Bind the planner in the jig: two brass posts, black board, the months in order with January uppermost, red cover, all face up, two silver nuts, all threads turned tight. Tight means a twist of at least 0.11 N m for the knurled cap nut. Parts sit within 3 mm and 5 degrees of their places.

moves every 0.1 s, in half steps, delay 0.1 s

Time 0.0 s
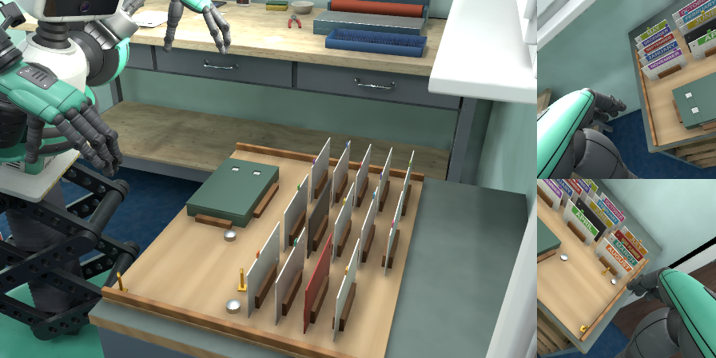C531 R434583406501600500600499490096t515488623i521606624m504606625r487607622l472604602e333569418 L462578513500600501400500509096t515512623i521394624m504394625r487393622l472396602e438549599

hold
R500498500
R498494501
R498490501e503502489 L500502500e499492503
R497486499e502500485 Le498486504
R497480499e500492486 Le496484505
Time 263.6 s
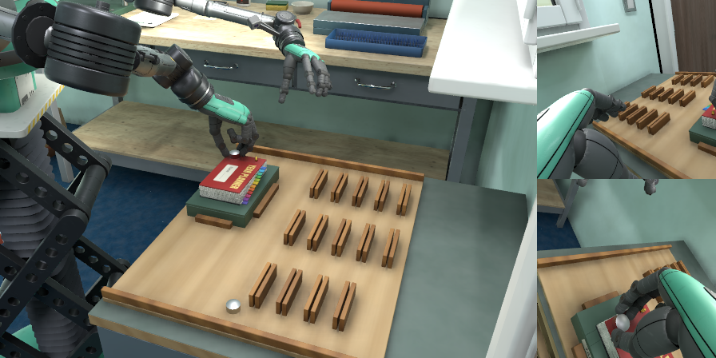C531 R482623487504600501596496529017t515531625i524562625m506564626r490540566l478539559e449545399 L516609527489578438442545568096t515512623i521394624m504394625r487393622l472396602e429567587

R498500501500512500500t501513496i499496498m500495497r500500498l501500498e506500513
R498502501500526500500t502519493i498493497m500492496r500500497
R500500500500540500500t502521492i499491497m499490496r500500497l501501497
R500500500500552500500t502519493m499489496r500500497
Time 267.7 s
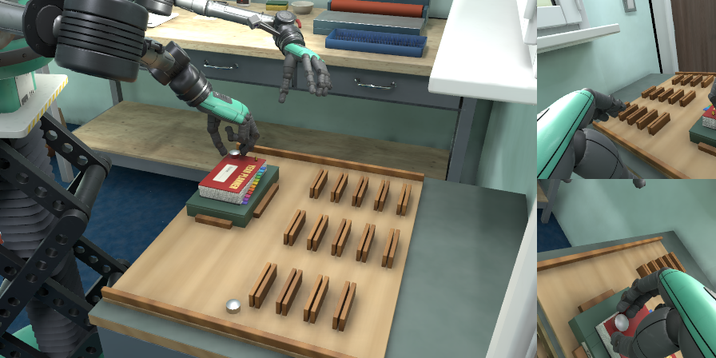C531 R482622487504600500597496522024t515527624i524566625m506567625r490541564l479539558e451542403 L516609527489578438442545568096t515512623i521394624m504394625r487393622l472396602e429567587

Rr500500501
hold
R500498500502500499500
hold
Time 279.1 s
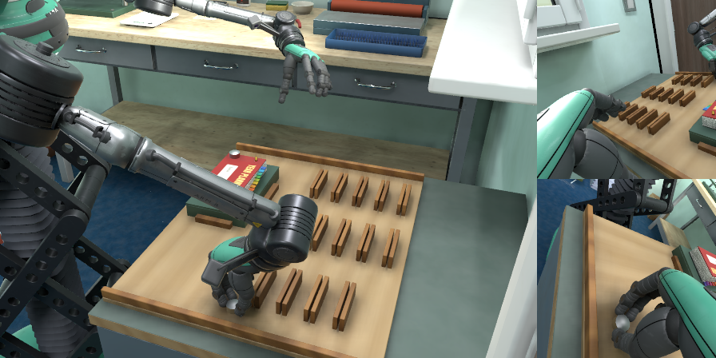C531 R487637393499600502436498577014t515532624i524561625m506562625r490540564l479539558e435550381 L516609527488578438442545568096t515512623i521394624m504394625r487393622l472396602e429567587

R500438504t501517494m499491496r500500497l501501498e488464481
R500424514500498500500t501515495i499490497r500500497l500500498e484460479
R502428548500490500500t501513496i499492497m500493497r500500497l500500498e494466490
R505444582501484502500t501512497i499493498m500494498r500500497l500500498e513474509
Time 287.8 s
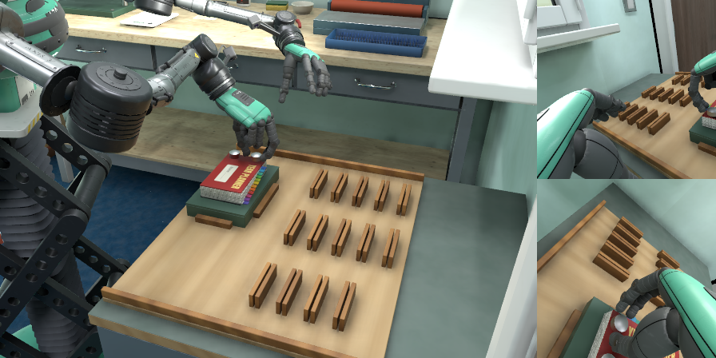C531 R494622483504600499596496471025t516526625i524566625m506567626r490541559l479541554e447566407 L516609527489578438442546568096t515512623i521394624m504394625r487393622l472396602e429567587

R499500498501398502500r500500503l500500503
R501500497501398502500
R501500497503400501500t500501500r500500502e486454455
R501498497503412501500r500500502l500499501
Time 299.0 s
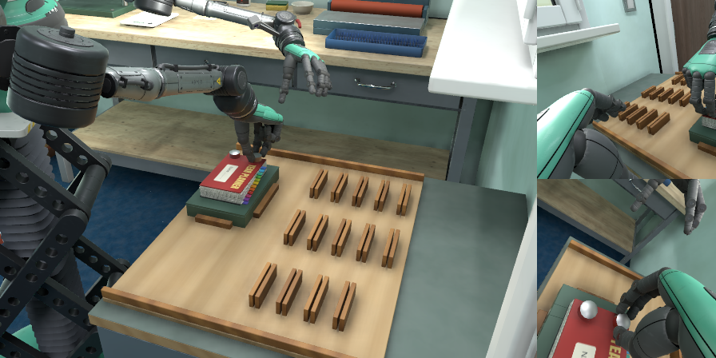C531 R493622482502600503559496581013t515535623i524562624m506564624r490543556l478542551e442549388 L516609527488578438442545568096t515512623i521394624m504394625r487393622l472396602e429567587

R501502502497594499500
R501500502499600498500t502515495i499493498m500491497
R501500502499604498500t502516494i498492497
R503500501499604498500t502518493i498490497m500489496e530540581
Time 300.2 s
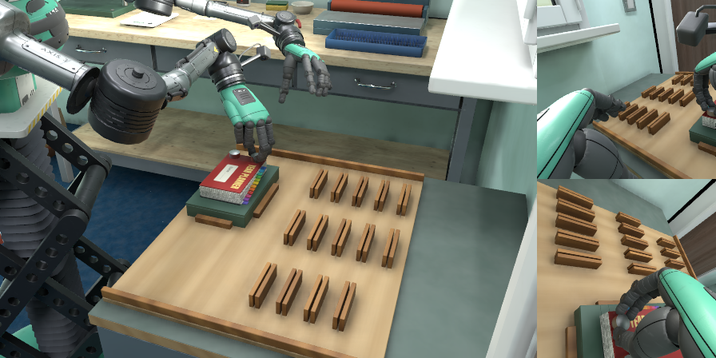C531 R494622483502600498557497418014t515534623i523562624m506563625r490543556l478542551e449571425 L516609527489578438442545568096t515512623i521394624m504394625r487393622l472396602e429567587

Rt501507498
hold
Rt500503500i500499500m500499500
Rt500499500i500501500m500501500
Rt500499500
R500498500502496499500t500498500i500502500m500502500
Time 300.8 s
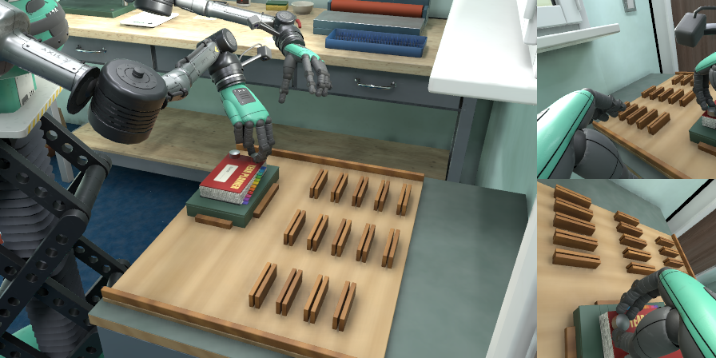C531 R494622483502600497557497418017t515532624i523563625m506564625r490543556l478542551e449571425 L516609527489578438442545568096t515512623i521394624m504394625r487393622l472396602e429567587

R500498500500480500500t500499500
R499498498500460500500e503482463
R499498498500434500500i500499500
R498496497500410500500
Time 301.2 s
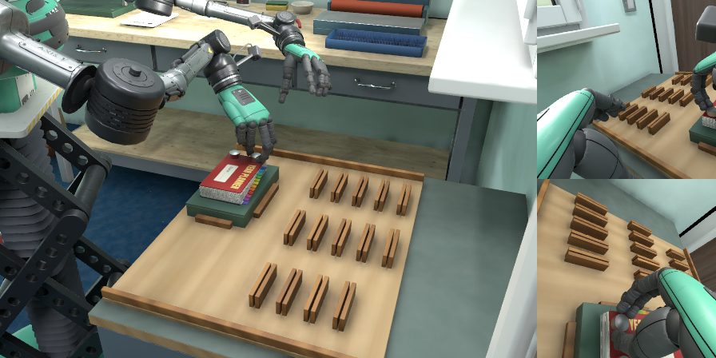C531 R494622483503600498573496432020t515530624i523565625m506566625r490543556l478542551e449570421 L516609527489578438442546568096t515512623i521394624m504394625r487393622l472396602e429567587

R496498498500400500500e485464405
R498498497500398500500
R499500498501398502500
R497500499501396502500e470460422
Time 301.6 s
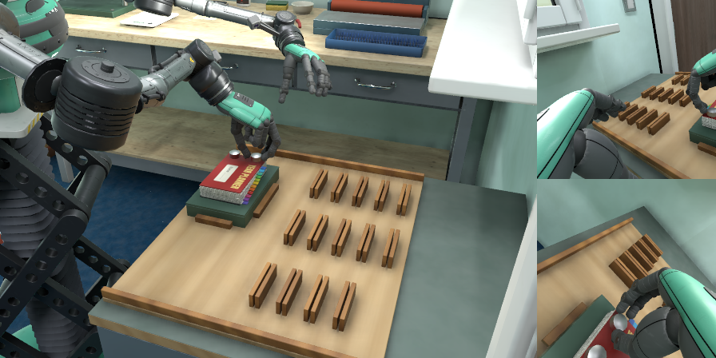C531 R493622482504600499600496499020t515530624i523564625m506566625r490543556l478542551e446562402 L516609527489578438442545568096t515512623i521394624m504394625r487393622l472396602e429567587

R497500499503398501500
R499498498503402501500
R501498497503414501500e498450478
R503498498503428501500i500498500
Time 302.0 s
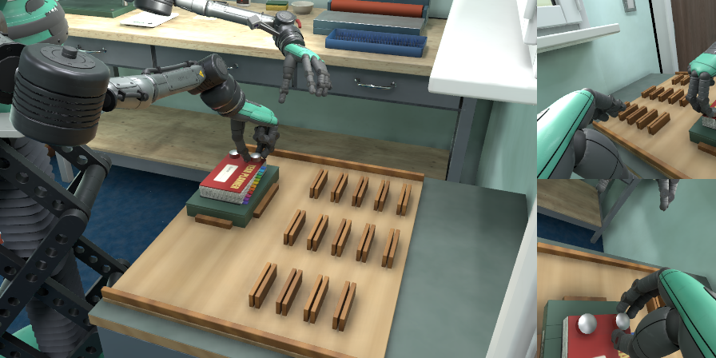C531 R493622482503600501574497567020t515530624i523565625m506566625r490543556l478542551e441554389 L516609527489578438442545568096t515512623i521394624m504394625r487393622l472396602e429567587

R503498498501436502500
R503498498501438502500i500498499
R503496498503438501500
R502498499502436499500e506536517
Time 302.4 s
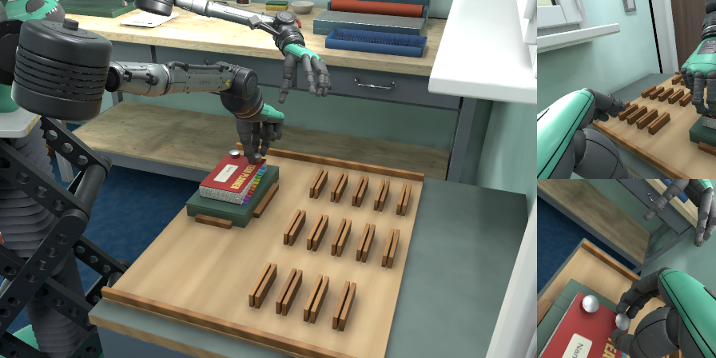C531 R494622482501600502535497594020t515530624i524564625m506566625r490543556l478542551e443547390 L516609527489578438442545568096t515512623i521394624m504394625r487393622l472396602e429567587

R501498502500430500500e509550530
R502500499500414500500
R503498501500402500500
R503498501500398500500
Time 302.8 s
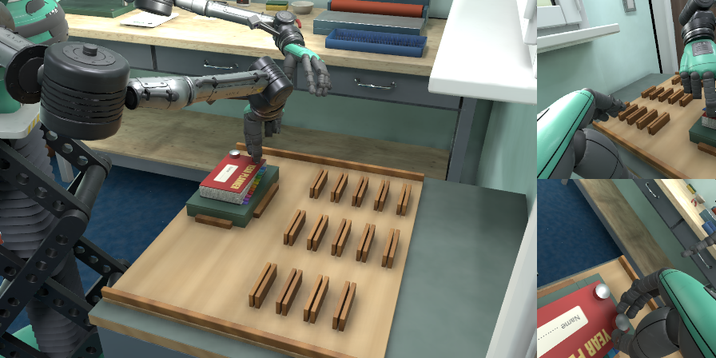C531 R494622481500600503477497597019t515530624i524564624m506566625r490543556l478542551e446556396 L516609527489578438442545568096t515512623i521394624m504394625r487393622l472396602e429567587

R501500502500396500500i499499500e539500608
R501502502500396500500
R504500502500406500500i500500501e526484616
R503502501497426499500
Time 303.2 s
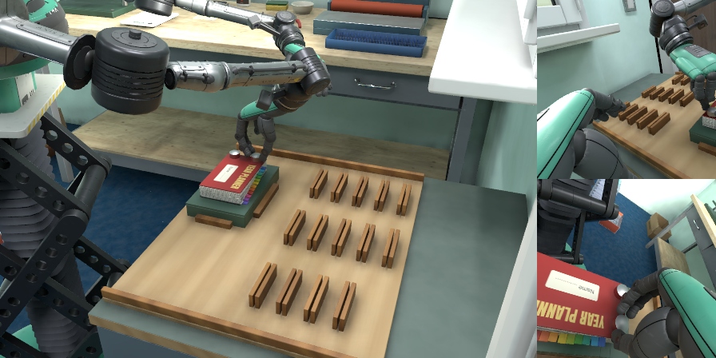C531 R494622482497600503417496555019t515530624i523563624m506566625r490543556l478542551e454557418 L516609527489578438442545568096t515512623i521394624m504394625r487393622l472396602e429567587

R502500499496450498500
R501500497497476499500
R501500497499492498500
R502502499499498498500
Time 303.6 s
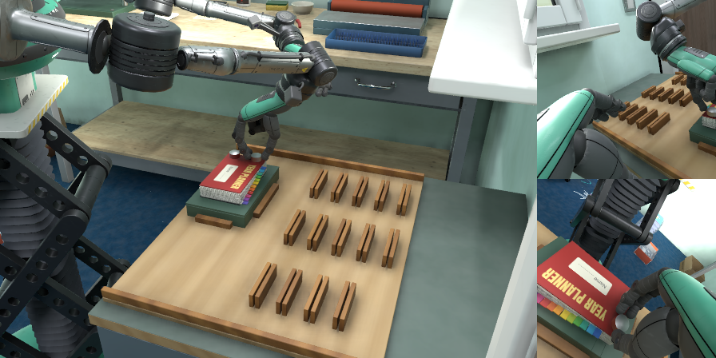C531 R494622482496600502404496527019t515530624i523563625m506566625r490543556l478542551e456556432 L516609527489578438442545568096t515512623i521394624m504394625r487393622l472396602e429567587

R500500500t500499500i500501500r500499501l500499501
Rr500499502
Rl500500501
Rt500502500i500498500m500496500r500498509l501498508
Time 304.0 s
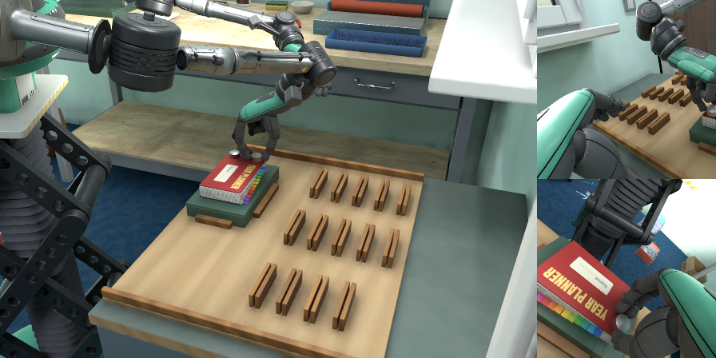C531 R494622482497600501404497526021t515529624i523564625m506566625r490542557l478541552e456556432 L516609527489578438442545568096t515512623i521394624m504394625r487393622l472396602e429567587

Rt501505499m500497499
R500500500500502500500t500499501i501500500m500499500
Rt500501500i500499500m500498500
R499500498500510500500t501511497i499494498m500494498r500501499l501500499
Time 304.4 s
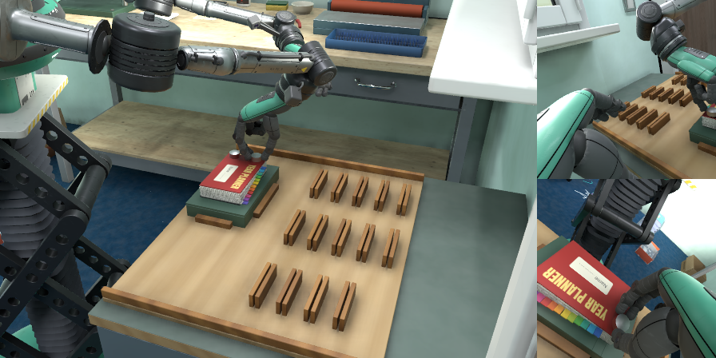C531 R494622482497600501404497527018t515530624i524563625m506564625r490540565l478539559e456556432 L516609527489578438442545568096t515512623i521394624m504394625r487393622l472396602e429567587

R499500498500526500500t502518494i499491497m500491496r500500497l501500497
R499500498500550500500t501515495i499493498m500493497
R499500498500576500500t501513496i499493498m500493497r500500497l501500497e487502409
R496500498500594500500t502514496m500492497r500500497
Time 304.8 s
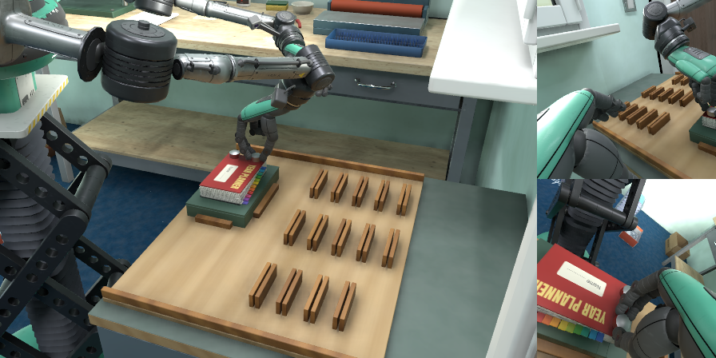C531 R494623482498600501415497552014t515533623i524561625m506562625r490540563l479539557e455557425 L516609527489578438442546568096t515512623i521394624m504394625r487393622l472396602e429567587

R496500498500602500500l500500498
R496500498502604499500t502512496i499494498m500493497r500501497l500500498e461492390
R496500498502604499500t501511497i499495499m500494498l500501498
R496500498502596499500t501509497r500501497l500501498e468468426
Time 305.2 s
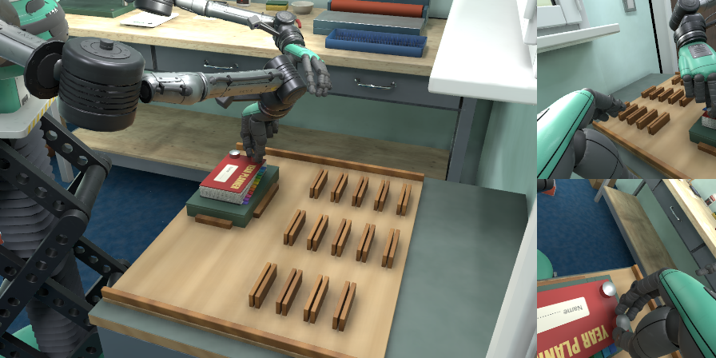C531 R494623482499600502474498596014t515533624i524561625m506562625r490540559l479539554e449556402 L516609527489578438442545568096t515512623i521394624m504394625r487393622l472396602e429567587

R497500499502582499500t501508498i499496499m499495499r500501498l500501498
R497500499502568499500t501507498m499496499r500501498e489460471
R499502498500562500500t502506499i499497499r500501499l500501499
R499502498500560500500t502505498r500501499e500464493
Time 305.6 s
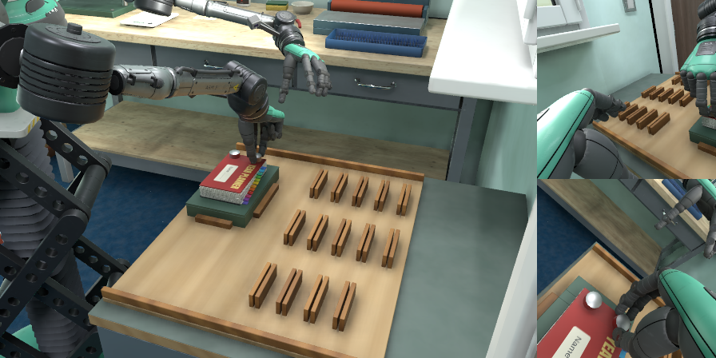C531 R493622482501600503531497595014t515533624i524561625m506563625r490541557l478541552e444549391 L516609527489578438442545568096t515512623i521394624m504394625r487393622l472396602e429567587

R497500499500558500500t501504499i499497499r500502499
R498500501500558500500r500501500
R498502501500566500500t501506498i499496499
R498502501500582500500t501507498m500495498
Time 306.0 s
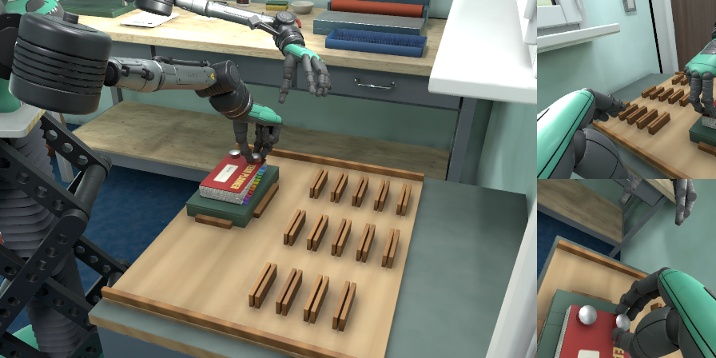C531 R493622482502600503569496573015t515532624i523562625m506563625r490543556l478541551e443546389 L516609527488578438442545568096t515512623i521394624m504394625r487393622l472396602e429567587

R498500501499594498500t501508498e514542534
R501500502499600498500i499495498
R501500502500604500500r499500499e531538572
R501500502498604501500
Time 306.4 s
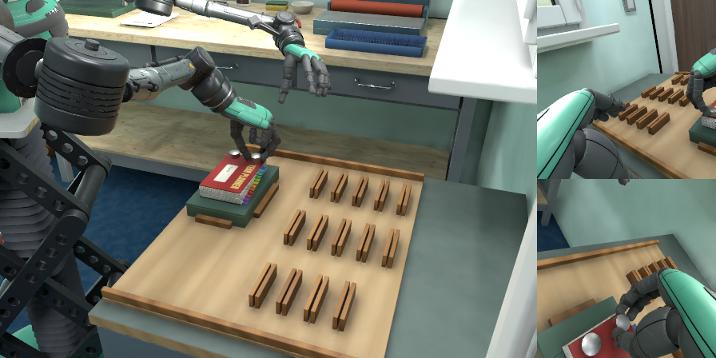C531 R493623483504600502599496512014t515533624i523561625m506563625r490543556l478541551e445554395 L516609527489578438442545568096t515512623i521394624m504394625r487393622l472396602e429567587

R501500502497604499500
R501498502498604501500t501509497e519536597
R500498500498596501500i500496499
R500500500498576501500e507520571
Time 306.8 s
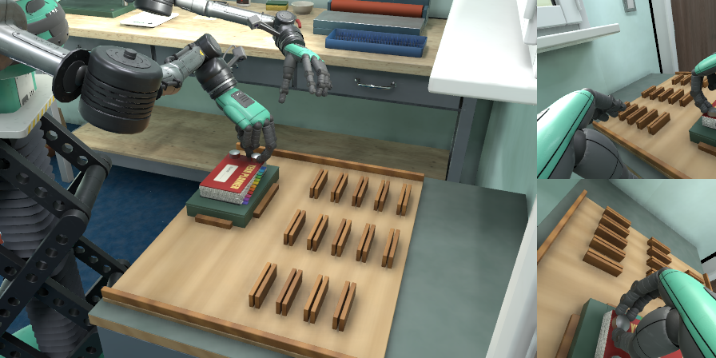C531 R494622483504600499580497440014t515532624i523561625m506562625r490543556l478541551e451562414 L516609527489578438442545568096t515512623i521394624m504394625r487393622l472396602e429567587

R498500501498552501500t501510497m500495498e507504548
R498498501498524501500t501510497i499495499m500494498
hold
R499498498
